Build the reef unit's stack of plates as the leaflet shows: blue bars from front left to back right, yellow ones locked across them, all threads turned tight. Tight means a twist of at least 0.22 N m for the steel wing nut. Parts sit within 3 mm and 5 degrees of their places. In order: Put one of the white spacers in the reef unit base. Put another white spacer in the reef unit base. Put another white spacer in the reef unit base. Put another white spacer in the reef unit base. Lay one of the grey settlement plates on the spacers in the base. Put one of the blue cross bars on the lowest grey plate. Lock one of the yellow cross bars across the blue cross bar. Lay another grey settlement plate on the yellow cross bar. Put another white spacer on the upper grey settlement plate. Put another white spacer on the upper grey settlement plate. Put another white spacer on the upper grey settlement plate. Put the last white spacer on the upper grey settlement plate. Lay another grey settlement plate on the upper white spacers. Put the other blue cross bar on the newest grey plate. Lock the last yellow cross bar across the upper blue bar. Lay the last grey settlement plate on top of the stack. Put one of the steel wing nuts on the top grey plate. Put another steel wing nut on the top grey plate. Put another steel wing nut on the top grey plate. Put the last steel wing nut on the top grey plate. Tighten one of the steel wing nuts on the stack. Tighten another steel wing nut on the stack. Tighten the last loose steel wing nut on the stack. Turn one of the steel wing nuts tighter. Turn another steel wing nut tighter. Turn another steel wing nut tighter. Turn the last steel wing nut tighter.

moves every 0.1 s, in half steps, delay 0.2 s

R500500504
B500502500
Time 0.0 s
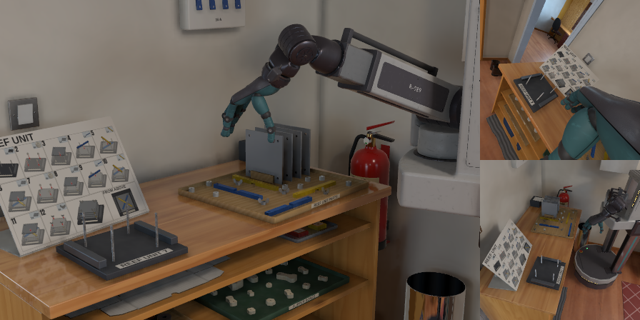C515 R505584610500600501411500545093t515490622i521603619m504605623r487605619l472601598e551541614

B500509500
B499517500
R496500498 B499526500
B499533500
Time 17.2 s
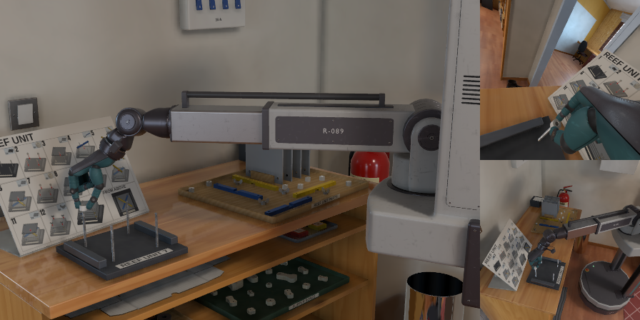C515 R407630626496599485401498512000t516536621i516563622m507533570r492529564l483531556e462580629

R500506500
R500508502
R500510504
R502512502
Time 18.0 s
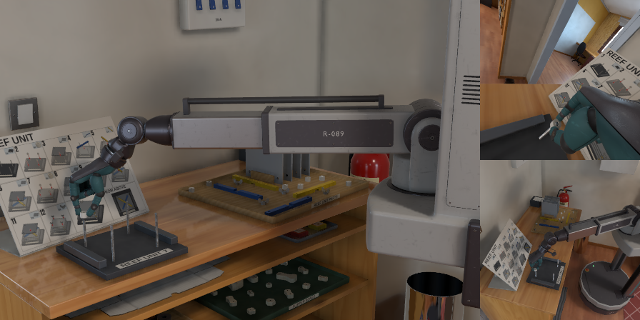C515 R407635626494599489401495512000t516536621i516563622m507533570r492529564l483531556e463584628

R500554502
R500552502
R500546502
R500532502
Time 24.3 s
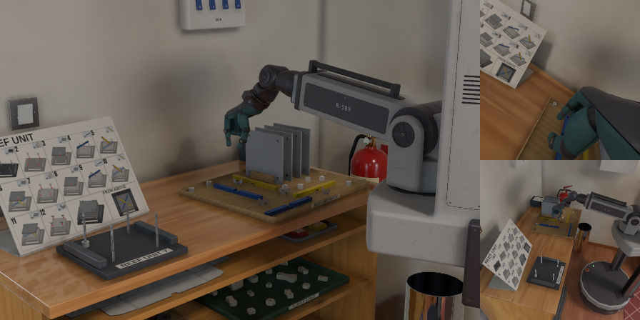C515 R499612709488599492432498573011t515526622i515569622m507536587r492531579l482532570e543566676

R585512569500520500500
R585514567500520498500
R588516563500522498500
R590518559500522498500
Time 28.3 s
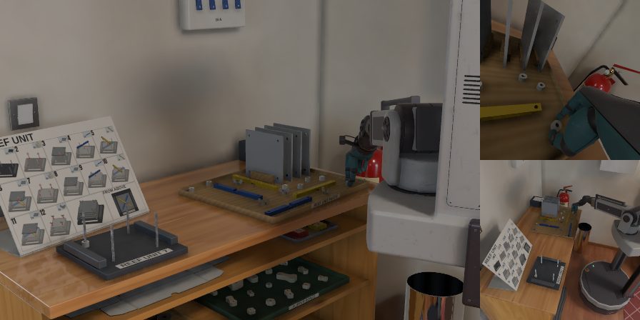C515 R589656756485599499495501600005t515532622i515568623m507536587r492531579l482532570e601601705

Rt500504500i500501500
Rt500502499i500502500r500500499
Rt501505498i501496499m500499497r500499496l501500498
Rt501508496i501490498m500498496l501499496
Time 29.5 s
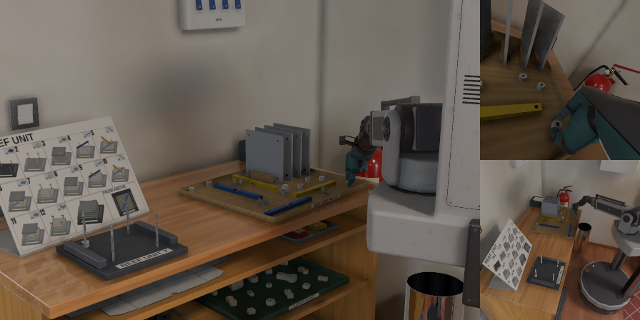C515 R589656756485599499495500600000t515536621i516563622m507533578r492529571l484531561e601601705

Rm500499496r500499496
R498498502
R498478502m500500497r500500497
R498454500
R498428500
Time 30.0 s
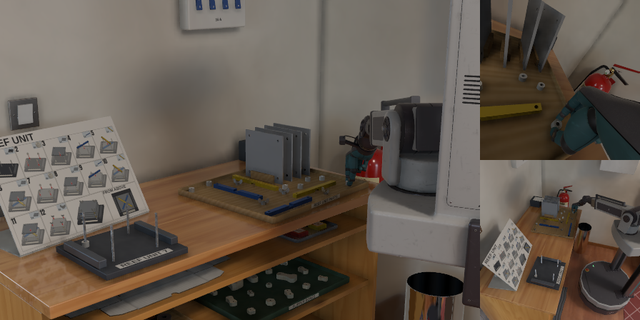C515 R589656756485599499495501600000t515536621i516563622m507532573r492528566l483531557e601601705

R496408500m500501498r500501498
R490398497500498500500
R480398495500496500500
R463406489500494500500
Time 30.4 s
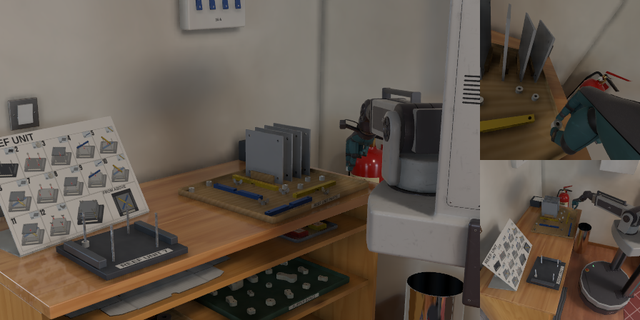C515 R589641756485599499495500600000t515536621i516563622m507532571r492528565l483531557e601589704

R441416482500490500500
R424438474500486502500
R408456469500484502500
R400472466500482500500
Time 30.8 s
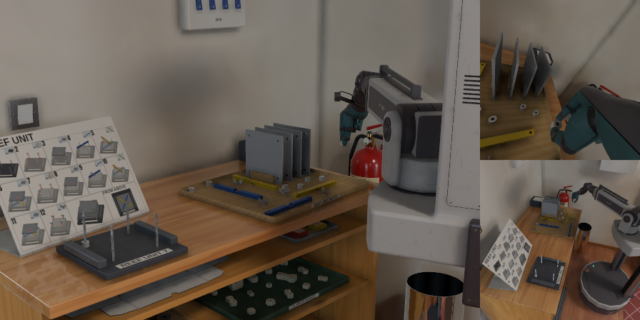C515 R581620754486599499491500600000t515536621i516563622m507533570r492529564l483531557e596572702

R398482464500480500500
R398488464500482502500
R398488466500482502500
R398488466498482502500
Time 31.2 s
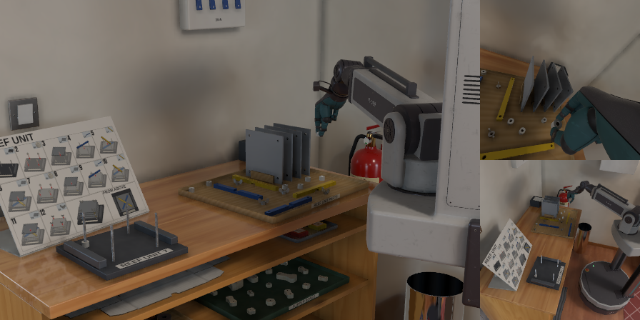C515 R561612746486599497478500597000t515536621i516563622m507533570r492529564l483531557e582566697

R398490464498482502500
R399490462500480502500
R399490460500480502500
R401492457500482502500
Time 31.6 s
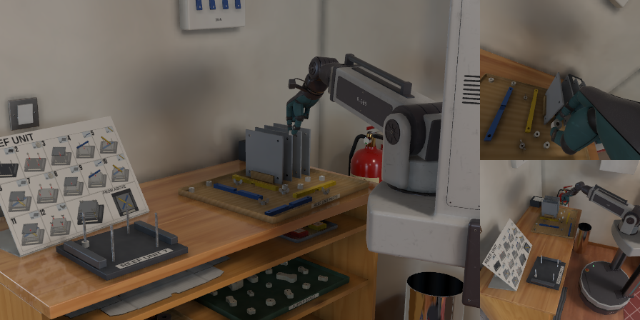C515 R539610739486599495465500594000t515536621i516563622m507533570r492529564l483531557e567564693

R401492453500482502500
R405494451500480502500
R407494451500480502500
R408494447500480502500
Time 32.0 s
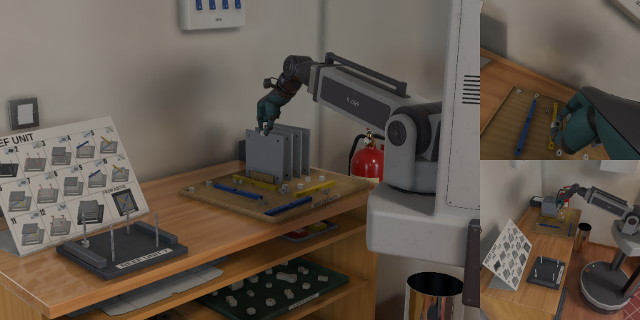C515 R519608730487599493454500589000t515536621i516563622m507533570r492529564l483531557e552562688

R410496443500480502500
R412498441500480500500
R412498439500480500500
R415500435500480502500
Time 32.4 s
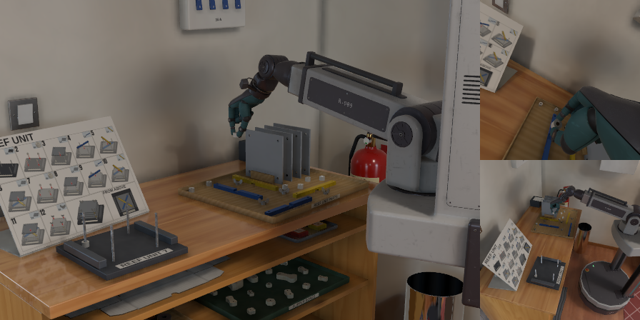C515 R499606718487599492441499581000t515536621i516563622m507533570r492529564l483531557e538561682

R417502434500480502500
R421502432500480502500
R421502430498480502500
R423504428498480502500
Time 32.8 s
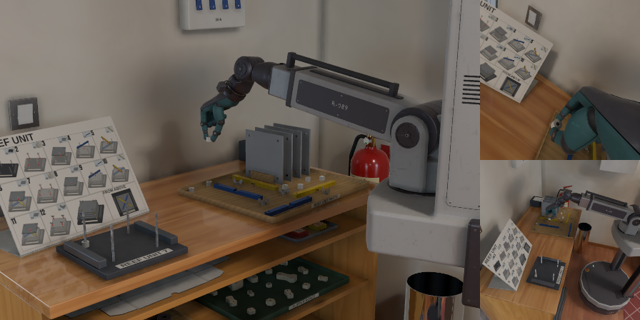C515 R478606702489599490428499569000t515536621i516563622m507533570r492529564l483531557e524561674

R425504426500480502500
R428506422500480502500
R432506421498480502500
R432508419498480500500
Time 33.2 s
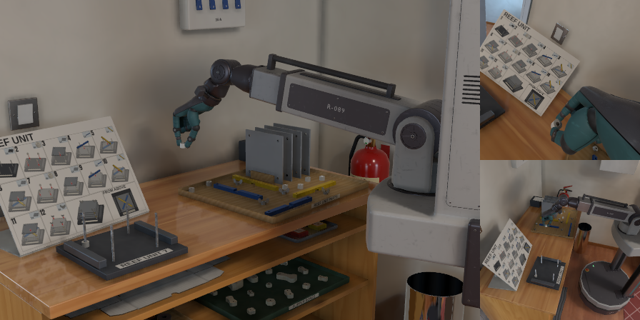C515 R461607686490599489418498558000t515536621i516563622m507533570r492529564l483531557e511561664

R432508421500480500500
R434510421500480502500
R435514425498480502500
R441530431498482502500
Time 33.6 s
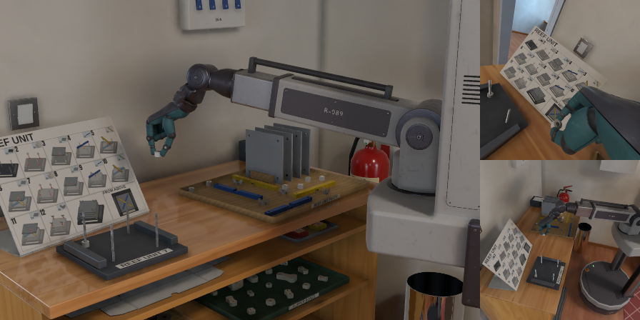C515 R446608667492599488410499545000t515536621i516563622m507533570r492529564l483531557e499562654

R448548440500486502500
R463566457500490502500
R476572474498492500500
R487562489
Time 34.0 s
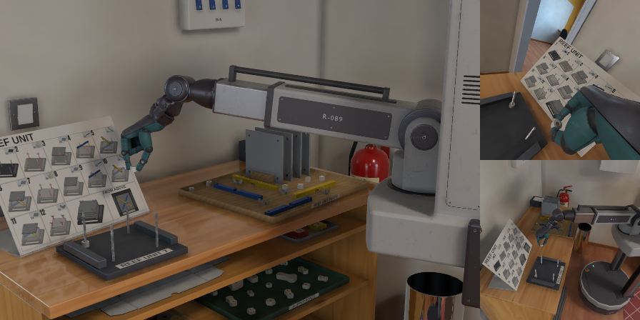C515 R433615652493599487405498532000t515536621i516563622m507533570r492529564l483531557e487568644

R494546498
R500526500
hold
hold
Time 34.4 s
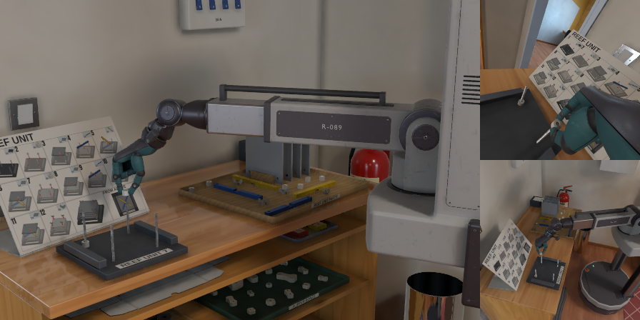C515 R429628647494599486404498529000t515536621i516563622m507533570r492529564l483531557e484579642

hold
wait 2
R502500504
hold
hold
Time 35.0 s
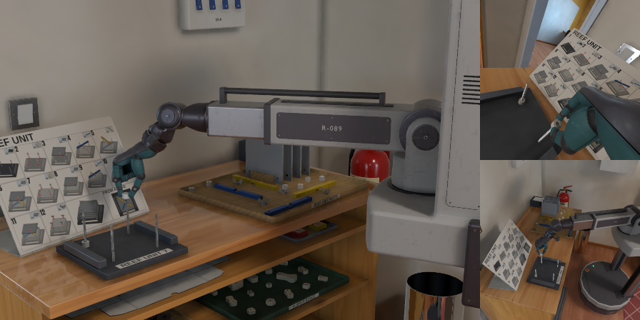C515 R430629647494599486404498529000t515536621i516563622m507533570r492529564l483531557e484580642

Rt502508497r499500498
hold
hold
R500502500502500502500
R500508498
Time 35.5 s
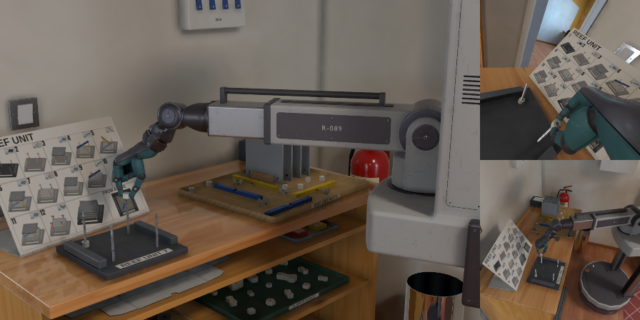C515 R430630648494599486404498529000t515536621i516563622m507533570r492529564l483531557e484580642

R500510498
R500510500
R500510502
R500512504
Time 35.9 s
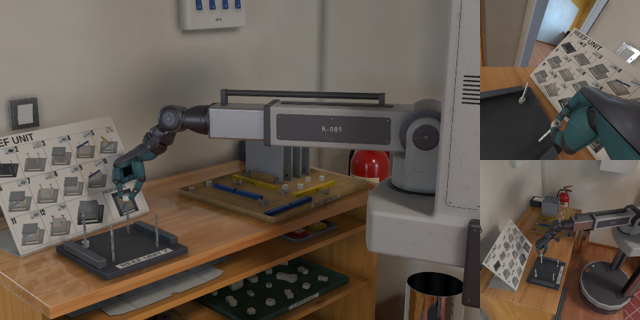C515 R430631647493599487404497529000t516536621i516563622m507533570r492529564l483531557e485581641

R502522502
R500534502
R500546502
R500552502
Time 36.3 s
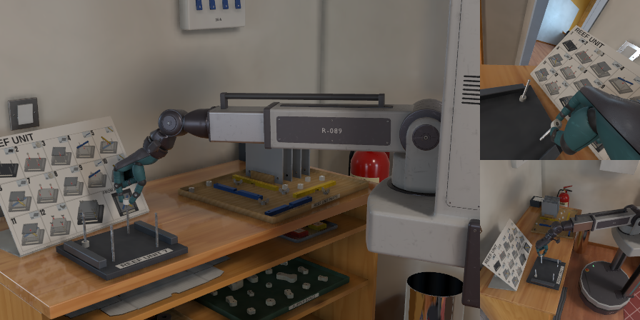C515 R430634647493599487404497529000t516536621i516563622m507533570r492529564l483531557e485584641

R500556502
R500554502
R500544502
R500532502
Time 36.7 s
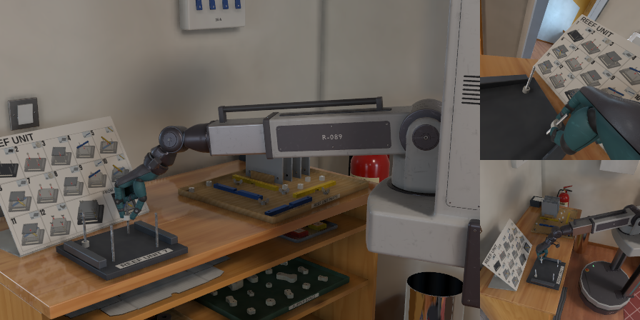C515 R430645647493599487404497529000t516536621i516563622m507533570r492529564l483531557e485594642

R500516502
R500506502
hold
hold
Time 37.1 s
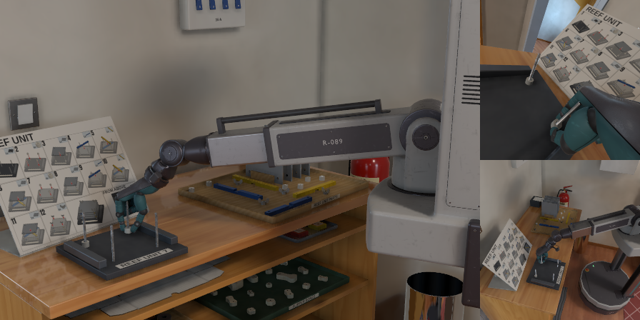C515 R430653647493599487404497529000t516536621i516563622m507533570r492529564l483531557e485600642

R500500502t501504499i501496499r500500499
R500502502t499500500i500499500r500500499l499500500
Rt500499500i500501500r499500500l499500500
Rr499500500l501500500
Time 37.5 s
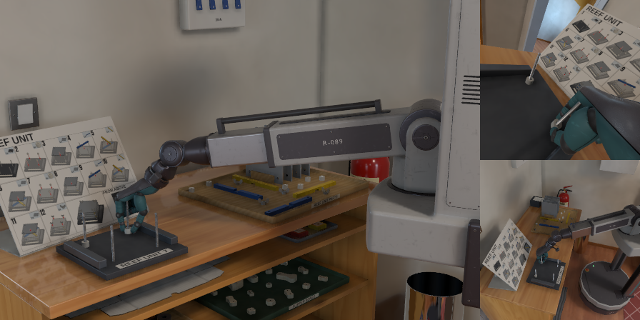C515 R430653647493599487404497529000t516535621i516564622m507533570r492529564l483531557e484600642

Rt501499500i500501500r501500500l501500500
Rt500499500i500501500r501500500
hold
hold
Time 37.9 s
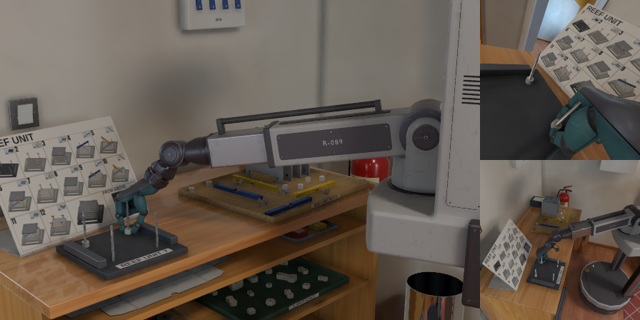C515 R430653647493599487404497529000t516534621i516565622m507533570r492528564l482531556e484600642

Rt500497500i500502500m500500503r499500503l500500503
R500496502t500494500i500504500m500499507r499501506l500500504
R500476502m500502510l500501509
R500452502i499502501m500501506l500500505
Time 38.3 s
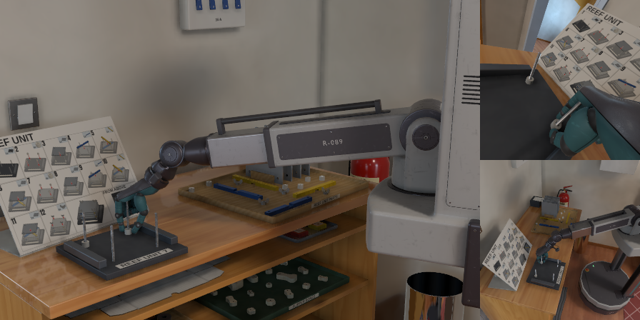C515 R430653647493599487404497529003t515532621i516566622m507533571r492528566l482531558e484600642

R502426502t499498501m500501504r500501503l500500506
R504404502m500501503r500501503l500500505
R513398511500502500500t500499500i500499500r500501503
R526404526500506500500m499501503r500501503l501501503
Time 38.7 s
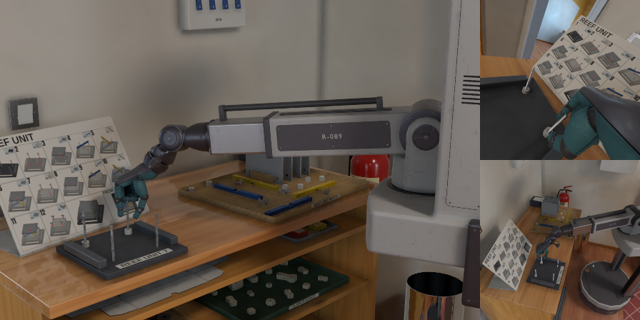C515 R430643647493599487404497529009t515527622i515570623m507533579r492530572l482531564e485591642

R547422544500510500500m499501503r500501503l500501502
R566444559498514500500m500501504l500501502
R575464570498516500500m500501503l500501502
R579478574500516498500m500501503l500501502
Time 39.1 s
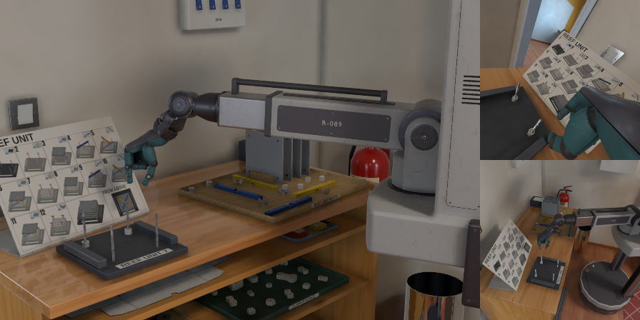C515 R438621654492599487406497534011t515526622i515569623m506535583r492531577l482531568e491575644

R581484574500518498500m500501502
R581484574500518498500
R581486574500518498500
R581486574500518498500
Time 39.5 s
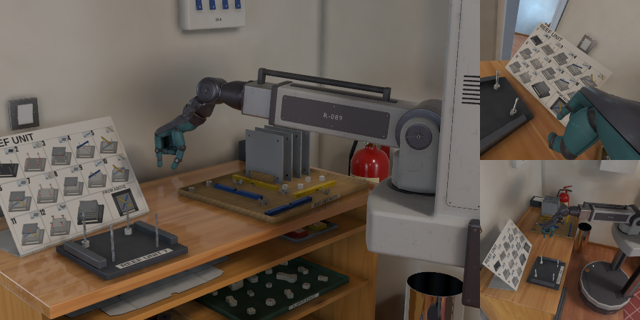C515 R453616667491599488411497545011t515526622i515569623m506536586r492532578l482532570e506569653

R581486576500518498500
R579488576500518498500
R581490576500518498500
R581492574500518500500
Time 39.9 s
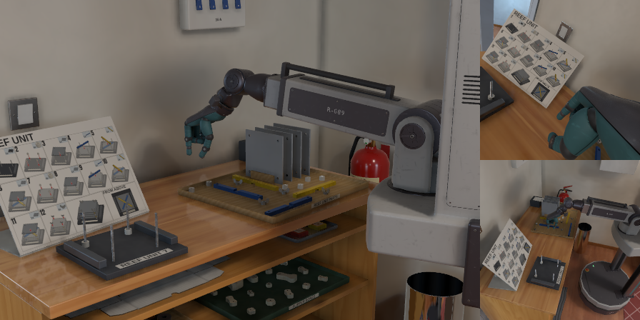C515 R473612685489599489419498558011t515526622i515569623m506536587r492532578l482532570e521566662

R581492574500518498500
R581492576500516498500
R579494576500518498500
R579496574500518498500
